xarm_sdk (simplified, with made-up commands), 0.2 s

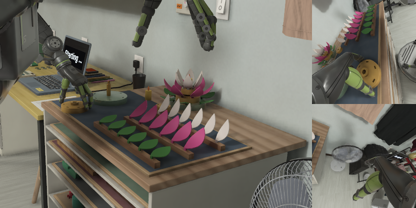R 420 -379 387, 0 0 -100, 100 0 0, 96, tips 15 -12 123, 21 106 124, 4 106 125, -13 107 122, -28 104 102. L 166 396 34, 0 0 -100, -87 50 0, 96, tips 15 12 123, 23 -106 124, 6 -106 125, -10 -40 66, -21 -39 60. Base. Camera 334 -1085 493, 9 95 -29, 100 -8 4
right.set_servo_cartesian([420.2, -379.0, 386.8, -179.9, 0.0, 90.0])
right.set_gripper_position(850)
right.move_thumb(14.9, -12.0, 123.1)
right.move_index(21.1, 105.6, 124.2)
right.move_middle(3.9, 106.3, 125.3)
right.move_ring(-12.5, 106.7, 121.6)
right.move_little(-28.2, 104.4, 102.2)
left.set_servo_cartesian([165.8, 396.1, 33.8, 179.9, -0.3, -119.8])
left.set_gripper_position(850)
left.move_thumb(15.1, 12.3, 123.0)
left.move_index(23.3, -105.6, 124.3)
left.move_middle(5.9, -106.2, 125.3)
left.move_ring(-10.1, -40.3, 66.0)
left.move_little(-21.4, -39.4, 59.7)
base.move(0.0, 0.0, 0.0)

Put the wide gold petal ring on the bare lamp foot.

right.set_servo_cartesian([420.2, -378.9, 386.8, -179.9, 0.0, 90.0])
left.set_servo_cartesian([165.8, 396.2, 28.1, 179.9, -0.3, -119.7])
left.move_thumb(15.0, 11.9, 123.1)
left.move_index(22.6, -105.6, 124.2)
left.move_middle(5.5, -106.2, 125.3)
left.move_ring(-9.5, -40.4, 66.2)
left.move_little(-21.1, -39.5, 59.7)
base.move(-0.1, 0.0, 0.0)
